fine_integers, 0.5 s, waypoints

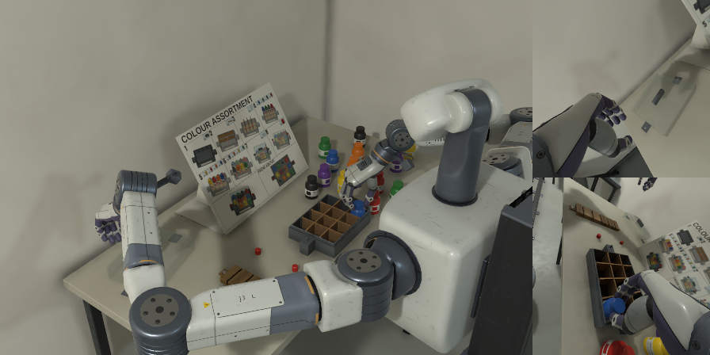R 449 -239 850, 3 0 -100, 50 87 1, 24, tips 16 25 124, 24 64 125, 6 63 125, -10 43 56, -22 42 51. L 615 370 971, 0 0 -100, -100 0 0, 30, tips 15 -24 124, 21 -69 126, 4 -69 125, -12 -70 122, -28 -72 109. Base. Camera -392 857 1833, 62 -56 -55, -68 -73 -2
44854,-23899,84978,8070,30056,72,2400,1563,2455,12419,2424,6422,12512,617,6290,12530,-995,4285,5586,-2180,4160,5094,61537,36981,97146,22212,-22204,-7,3030,1513,-2400,12410,2095,-6917,12551,412,-6942,12493,-1240,-6964,12166,-2758,-7226,10907,0,0,0

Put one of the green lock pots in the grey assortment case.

44669,-26158,88413,8075,30094,85,4249,1553,1736,12418,2429,7548,12514,616,7624,12536,-987,4048,6193,-2083,3899,5504,61562,36981,97127,22210,-22201,-6,3034,1529,-2394,12407,2091,-6891,12566,413,-6873,12541,-1242,-6957,12169,-2744,-7230,10906,1,-3,0
